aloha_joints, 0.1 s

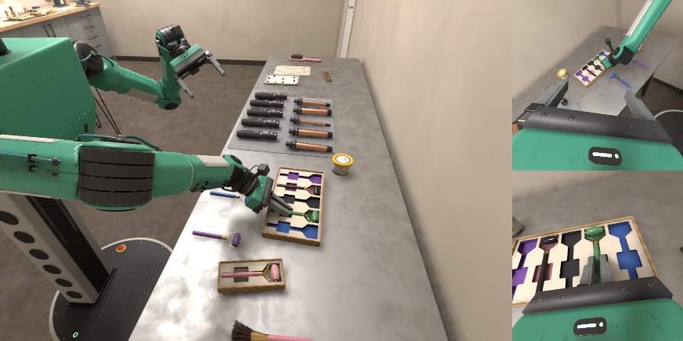R joints 93 10 -127 86 -146 64 117, 744 -48 27, 80 -12 -59, -16 -99 0, 11. L joints 28 46 1 140 -107 83 -18, 487 227 303, 63 -59 -51, -78 -48 -40, 110. Torso joints 648. Camera 709 -615 630, -7 78 -63, 100 7 -2
[0.486, 0.800, 0.025, 2.443, -1.869, 1.453, -0.307, 1.00, 1.624, 0.179, -2.213, 1.503, -2.557, 1.112, 2.044, 0.10, 0.648]

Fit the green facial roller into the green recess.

[0.487, 0.800, 0.024, 2.442, -1.869, 1.453, -0.307, 1.00, 1.623, 0.178, -2.213, 1.500, -2.555, 1.110, 2.041, 0.19, 0.648]
